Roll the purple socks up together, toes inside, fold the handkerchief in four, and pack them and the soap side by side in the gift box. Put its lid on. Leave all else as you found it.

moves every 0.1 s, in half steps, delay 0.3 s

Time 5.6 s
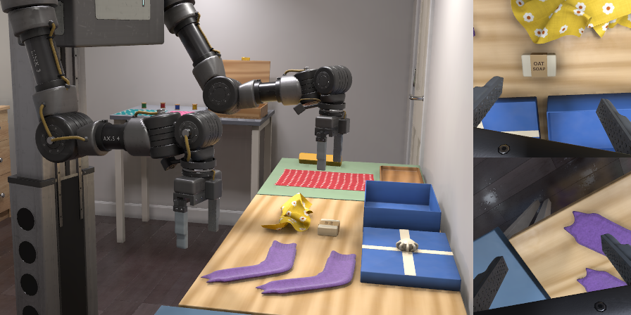C511 R480606562500600500546500589110e409560591 L558589662500600500546500589110e490548691

hold
B504500506
B515500521
L503502501 B528501539
R511504500 L509506501 B537502552
L511508502 B540502555
B535501546
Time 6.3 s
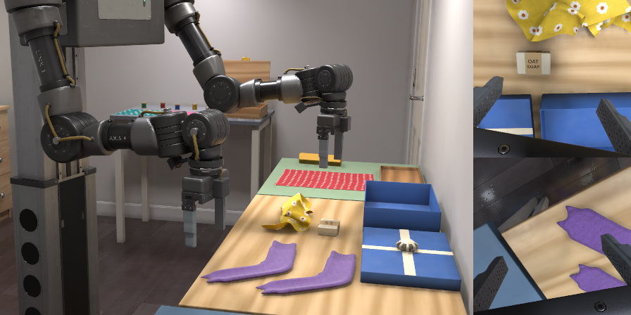C511 R487606563501600500542500591110e413560590 L561588666501600500542500591110e492548692

B523501531
R488494501 L489492498
R485494499 L485490497
hold
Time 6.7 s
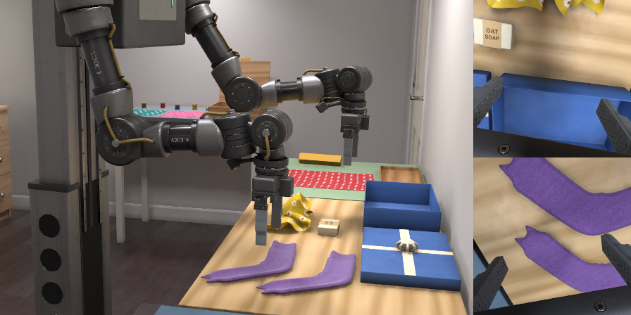C511 R518607571499600500529500596110e439560587 L576591684499600500528500596110e501548699

R498500498
hold
R506502501
hold
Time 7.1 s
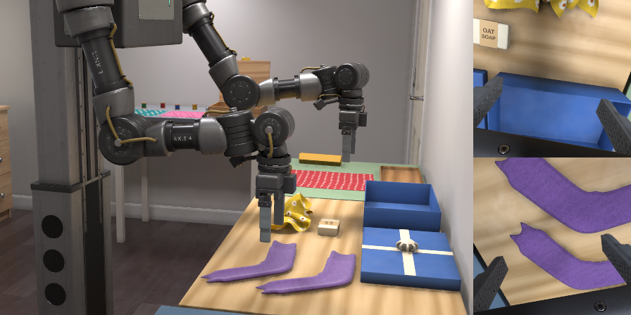C511 R517606572500600500527500596110e443560587 L574589685500600500527500596110e503548700

hold
hold
hold
R506498497494484491500 L500498498500510490497
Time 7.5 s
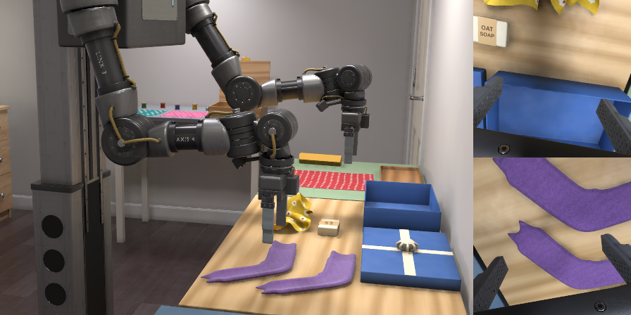C511 R519606572500600500527500596110e443560587 L575590685500600500527500596110e503548700

R507494493486466482496 L497494496500518480493
R506490491481452475500 L491488496501526471500
R506486489478446472494 L487484494502530467496
R510486490474440468500 L487484494503536463500
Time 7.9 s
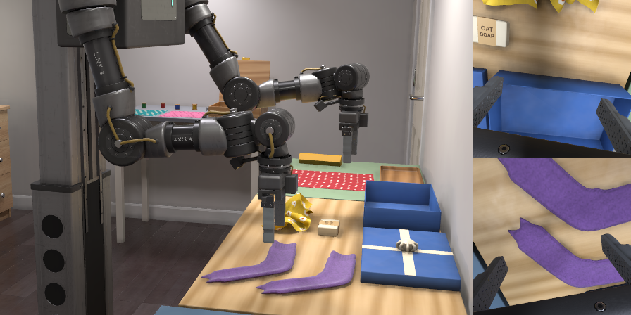C511 R519606572504600498520502598110e442561587 L575589685505600500531498595108e501549701

R512486490469434467497 L490486492505540460494
R514484489465428466500 L492484491506544458500
R512482490463424464497 L490480490510548455494
R511482492463428468500 L486478490510546457500
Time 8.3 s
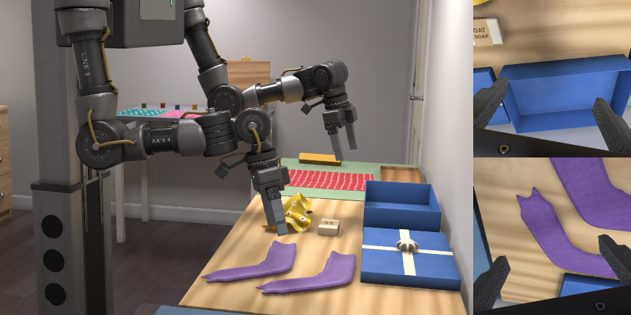C511 R521603570527595487483518597101e431563583 L573586684528596499550486585093e492555705

R509482494466434472500e446478421 L486478488511544461500e520476661
R511482496468438473496e456474427 L490482488512540465494e548446668
R509486496469444475500 L490486490512538469500e568422654
R507486497469448477500 L488488492510536470500e575408626
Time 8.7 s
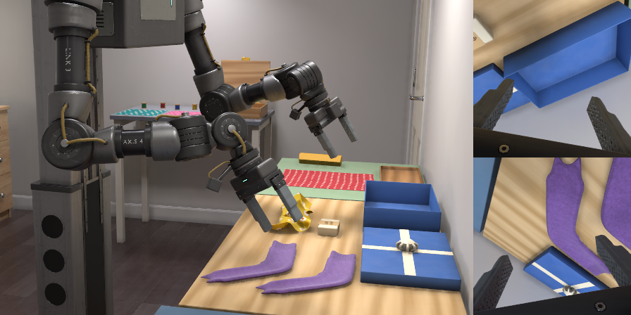C511 R523600568555582486446548569098e417561569 L570582681554584492567462564087e486558726

R506486497469450477500 L488486492511534471500e568414589
R505486495469450477496 L487484494512534469493e555430555
R505486495467446478500 L487482494516536466500e534458528
R506486497465444476500 L485482495518538464500e505486515
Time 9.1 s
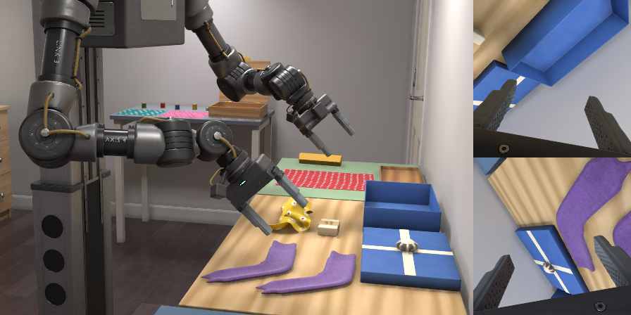C511 R525596567572569495436570532094e410556555 L568579679568571483571442541081e498544757

R504482499460438473496 L484478491521542459492e488502512
R504478499449424467500 L479472488527552448500e481500520
R502476500442412464496 L472468483532558441493e485490527
R502476498442410462500 L468468482533562439500
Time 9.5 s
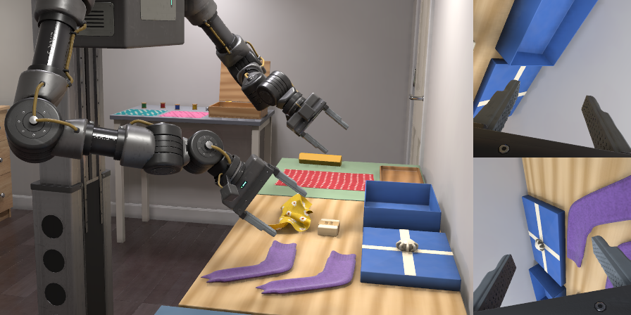C511 R526594567582556510445583490086e407550544 L565575677577557471563424515067e505535765

R500478498442410460496 L466470480533562439493
R498480498444410462500 L465470478533562439500
R497480496447412465496 L463470478531562439492
R495480495451414467500 L461472479529560439500
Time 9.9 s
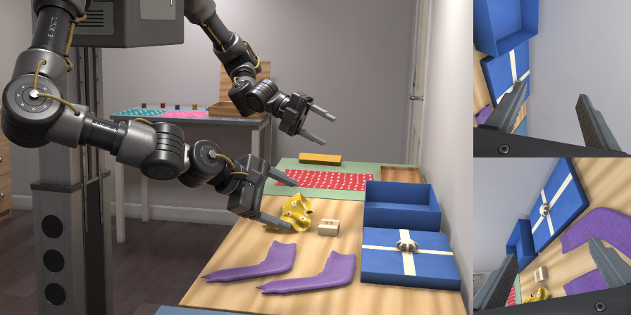C511 R526589567580544540490576436078e411539530 L558569674579535449526406476053e502532770

R493482495455414468496 L458474482527558440493
R493482493460418471500 L458472482524558443500
R494484491465422476496 L458474484520556445493
R494484491470426479500 L458476484517554448500
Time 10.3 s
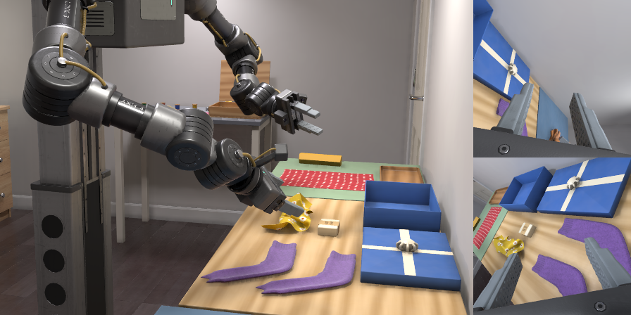C511 R525585566558545568551544426070e425527519 L551563669563519425472415456038e503525777

R494484491474430482496 L461478485513552451493e530458507
R495484493479434486500 L461478487509550453500e533458502
R494484491486440488497e610432522 L463480487506546458494
R496484491490448492500e603430527 L465482488503540465500
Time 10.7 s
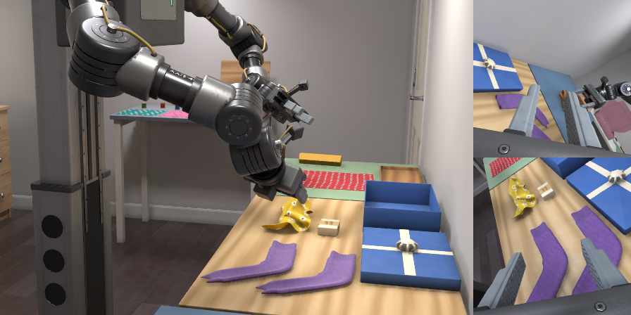C511 R523582564527554579589517458062e446515515 L542558665536511407428441464024e506517782

R496486491493454493497e591428530 L468482490502536467495
R497486493495460495500e581432529 L468480492498536470500
R496486491497462496500e572438535 L468482492495534472497
R496486491499466496500e560454535 L470482491493532475500
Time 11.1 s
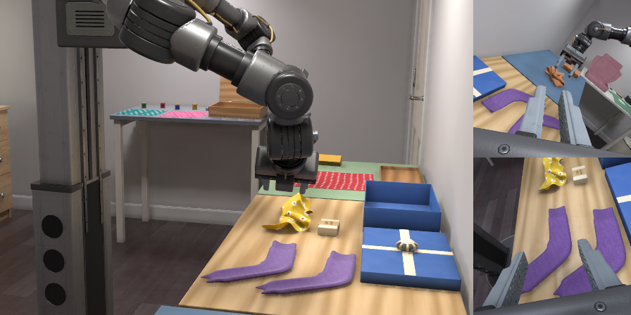C511 R522579562501560580600506495056e466502519 L534554663510509401407466488012e512510781

R496486491502472498495e547468532 L472484493492528477500
R496488491504478499500e536480528 L474484493490524480500
R497490493506480499500e529488525 L475486495489520484492
R499490494506484499500e523494522 L479486496489518486500
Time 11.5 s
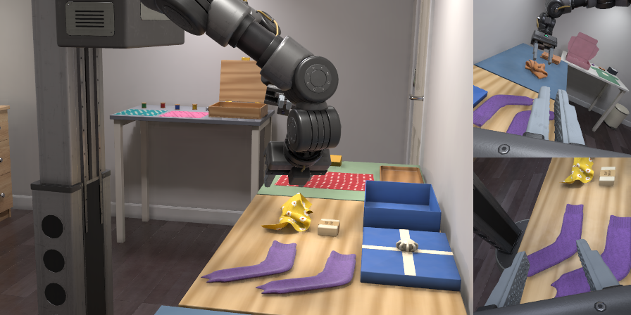C511 R522576561483561577598503520051e481490525 L528550661488506401402485511008e516506780

R499492496506488499500e517496513 L483490497492514489500
R500494498e507498507 L491492498495508493500
hold
hold
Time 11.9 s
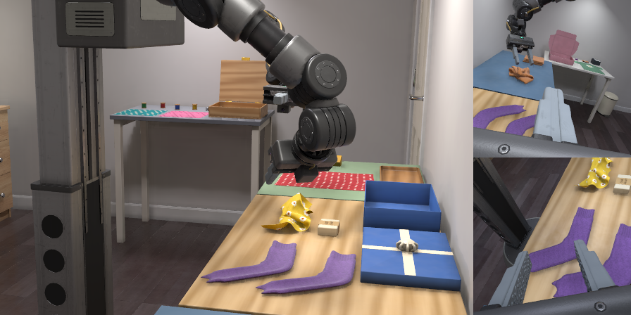C511 R521574559473558577595501532051e487487531 L523547660475501403403498525000e519506777

hold
hold
R500502500 L500504500
R500512500e500512500 L500512500e500514500
R500524500e500526500 L500524500e500528500
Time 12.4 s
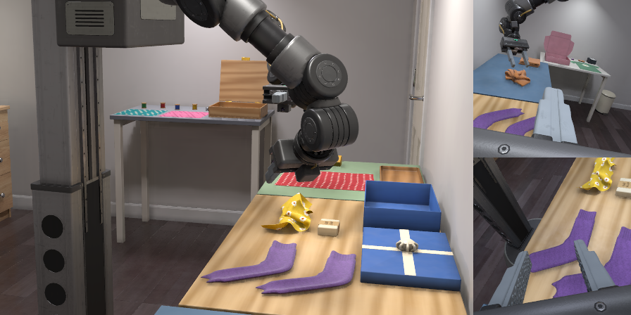C511 R521573559472557577594500534051e488487532 L523547660473500404404500527000e520505776

R500538500e500538500 L500536500e500540502
R502546500e500546502 L500546500e500546500
R500558500e501556504 L500558500e499552496
R500552500e501552504 L500554500e499550496
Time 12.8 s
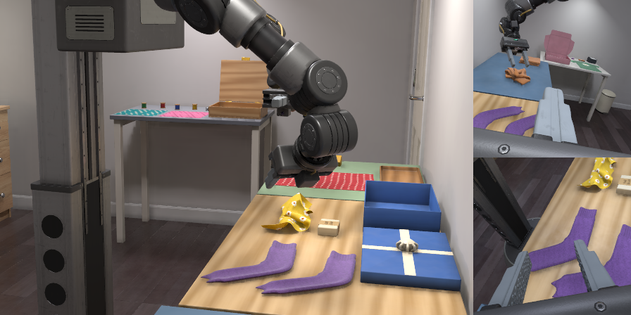C511 R521577559472557577594501534051e488489532 L522550660473500404404500527000e520508776

R498546500e500546502 L500546500e500544498
R500538500e500540500 L500538500e500540500
R498542500e500542500 L498540500e500542500
R500542500e500542500 L500542500e500542500
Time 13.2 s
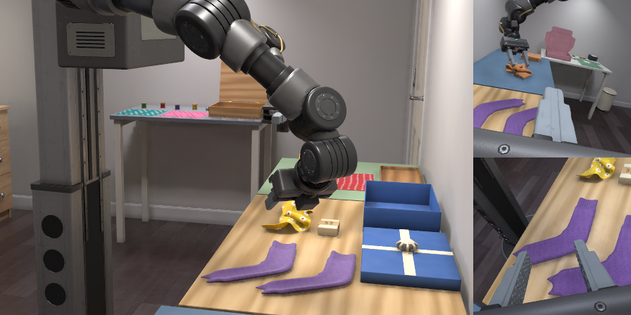C511 R521588559472557577594500534051e488500532 L523561660473500404404500527000e519518776

R500542500e500540498 L500540500e500542500
R500540500e500540498 L500540500e500542500
R500540500e500540498 L500540500e500542500
R500540500e500542500 L500542500e500542500
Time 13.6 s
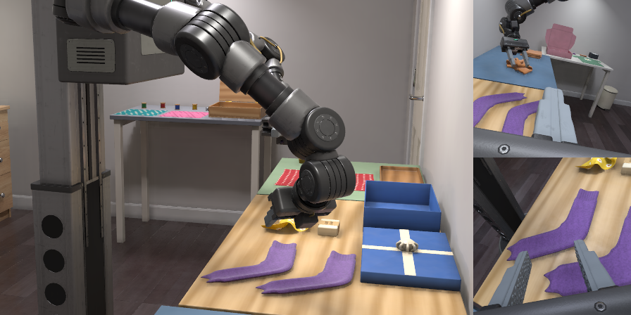C511 R521596559472557577594500534051e488508532 L523570660473500404404500527000e519527776

R498540498e500542500 L500540500e500542500
R500542500e500542500 L498542500e500542500
R500542500e500542500 L500542500e500542500
R500538500e500538498 L500538500e500540500
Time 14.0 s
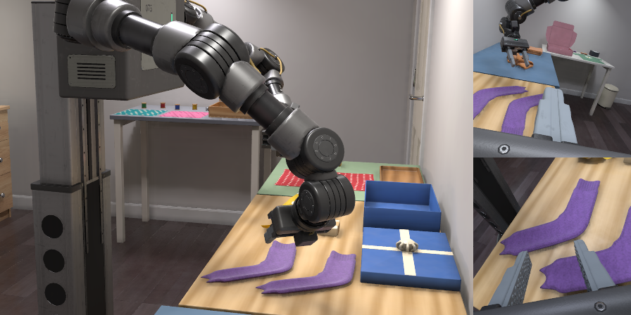C511 R521605559472557577594500534051e488517532 L523578660473500404404500527000e519535776

R500530500e499530494 L500528500e501536504
R500516500 L500516500e501522504
R498506500
hold
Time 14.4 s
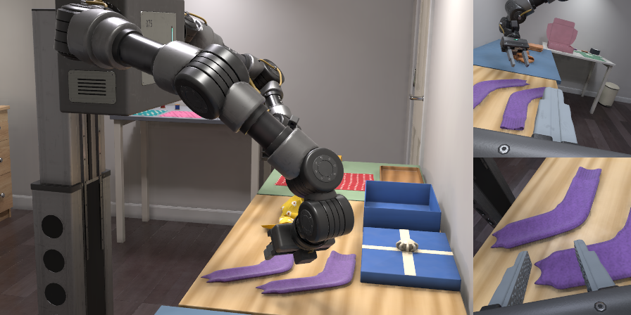C511 R521613559472557577594500534051e488525532 L523586660473500404404500527000e519544776

hold
hold
hold
R496532513
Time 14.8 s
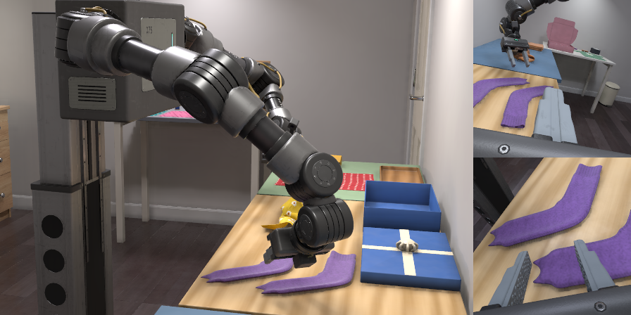C511 R521614559472557577594500534051e487527531 L523587660473500404404500527000e520546776

R492562524500498498500
R492574524e499554518
R497564515e497548517 L500500500
R497544507
R498522502
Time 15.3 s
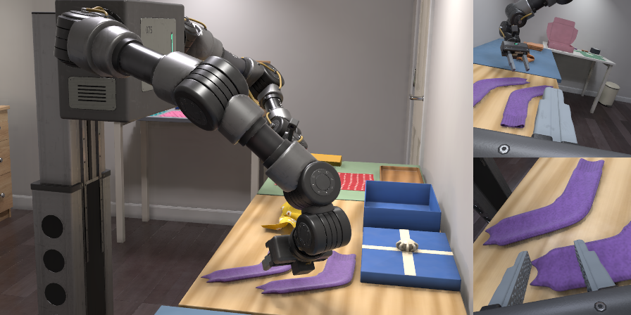C511 R520620561472557577594500534051e488532533 L523588660473500404404500527000e520546776

R500506500500502500497
R500504500500502500496
hold
R498504498498500500503
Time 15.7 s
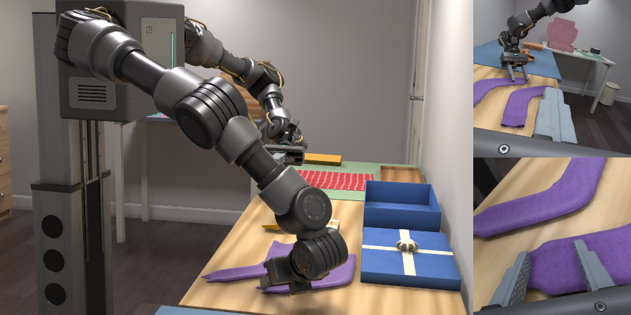C511 R520629563472557577594500535051e488539536 L523588660473500404404500527000e520546776

hold
R500504500498500500492
hold
hold
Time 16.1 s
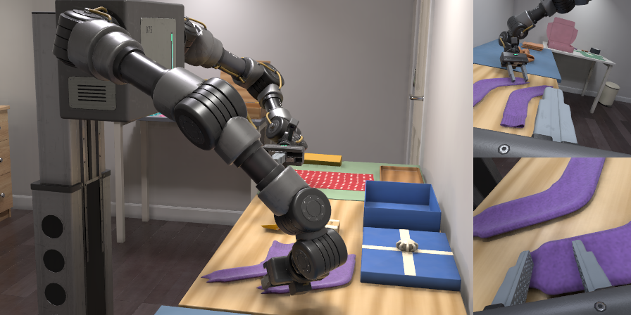C511 R520629563472557577594499534047e487539536 L522588660473500404404500527000e520546776

hold
hold
hold
R500504500500500500490
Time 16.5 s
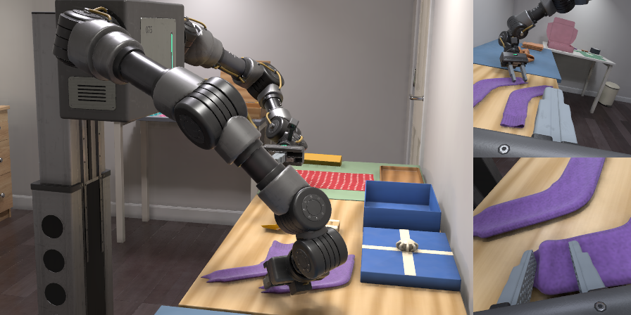C511 R520629563472557577594499534039e487539536 L522588660473500404404500527000e520546776

hold
R500504500498500500490
R502504500498500500490
R502504502498500502490
R502504502500500502490
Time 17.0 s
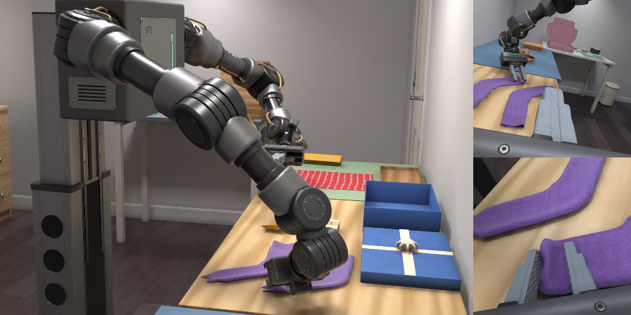C511 R520629563472557577594499534029e487540536 L522588660473500404404500527000e520546776

R500504500500500500495
R500504500
hold
hold
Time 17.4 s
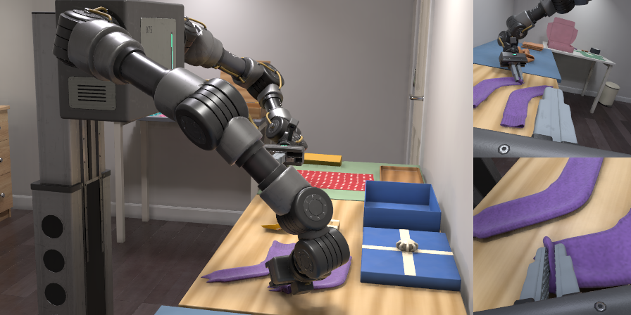C511 R521629564472557577594500535008e488540537 L522588660473500404404500527000e520546776

R498476502
R497450505498500500490
R492436512
R484444521500498500500
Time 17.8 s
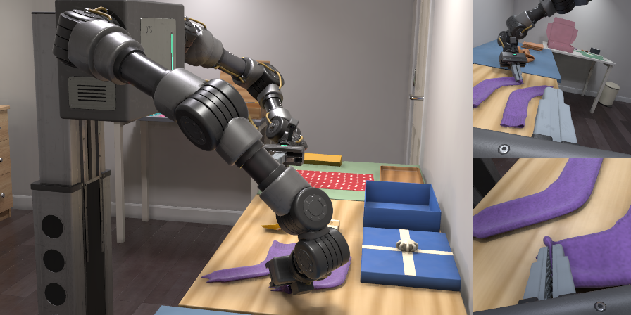C511 R521629564472557577594499535004e488540537 L522588660473500404404500527000e520546776

R467460549500494502500
R449474573500490502500
R435484588500490500500
R430490582500490500500
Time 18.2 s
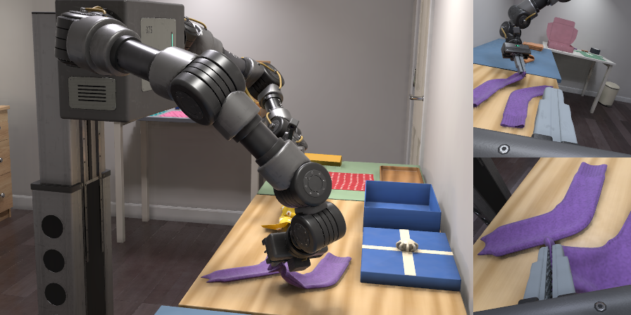C511 R519618567472558576594500535003e486528530 L522588660473500404404500527000e520546776

R435502555
R445516521502496500500
R453534489
R460542473
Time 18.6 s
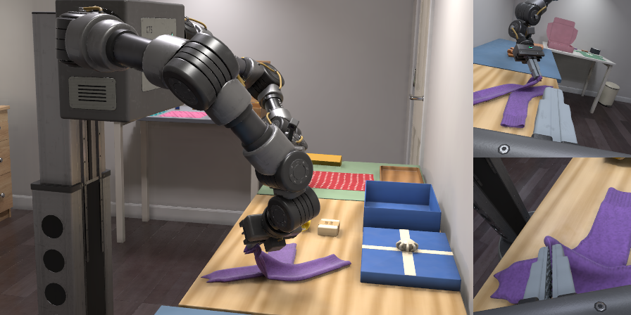C511 R505615584466558574591500542003e483521526 L523588660473500404404500527000e520546776

R475530476
R490512490
hold
hold
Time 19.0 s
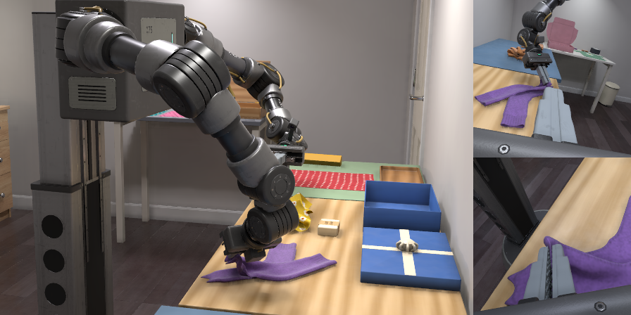C511 R496622581466557574591500542003e480524523 L523588660473500404404500527000e520546776

hold
R498516498500500502540
R493532495500500502540
R488528492500500500540
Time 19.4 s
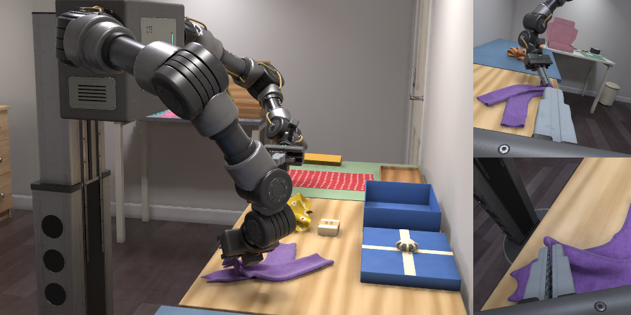C511 R496622581466557574591500542003e479524523 L523588660473500404404500527000e520546776

R486512488500500498540
R481502485500500498537
R479502486500500498500
R486508488
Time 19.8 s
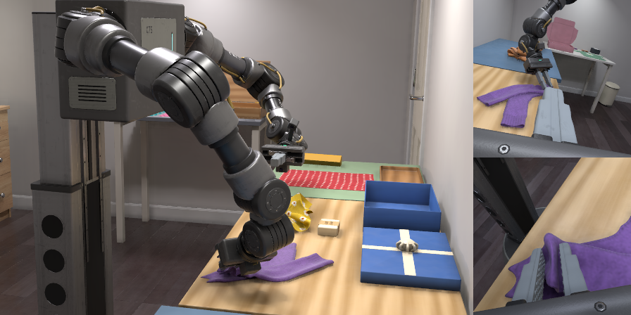C511 R494627580465557574591500542026e480528524 L523588660473500404404500527000e520546776

R492514491
R497514494
R498510498
hold
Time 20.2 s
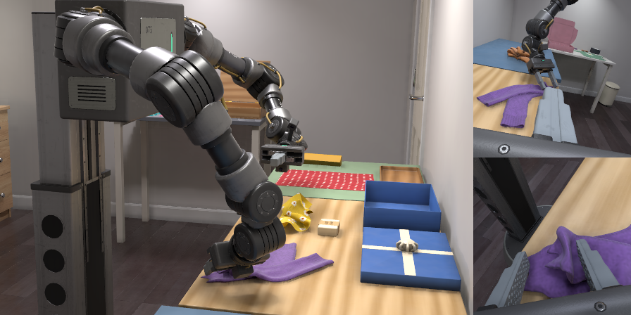C511 R491628577466558574591499542056e477527522 L522588660473500404404500527000e520546776

R500504500500500500486
R502504500
R504504501498500500475
R507504503
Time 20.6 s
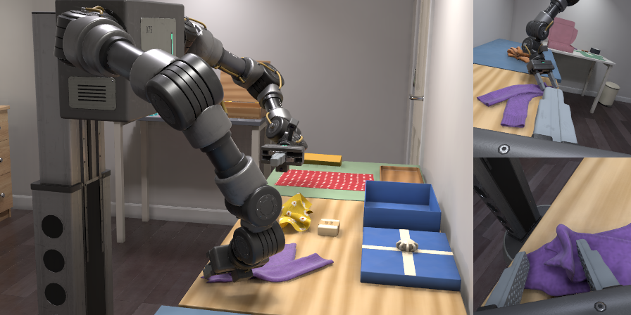C511 R491629577466557575591498542056e477529522 L522588660473500404404500527000e520546776

R509504504498500500490
R511504504498500500490
R511504504498500502490
R511504506498500500490
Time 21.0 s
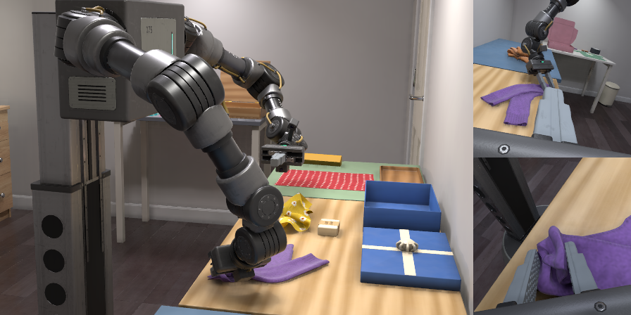C511 R492629577466557575591498542025e478529522 L522588660473500404404500527000e520546776

R507504505498500500494
R509504504500500500495
R509502502
R515496503
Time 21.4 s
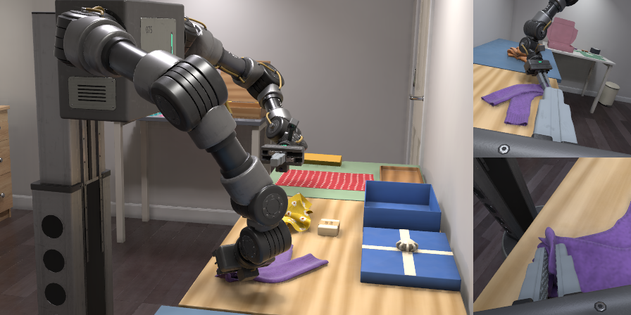C511 R494629578466557575591498542007e479529524 L522588660473500404404500527000e520546776

R523482504
R536458505
R546432506
R551416509
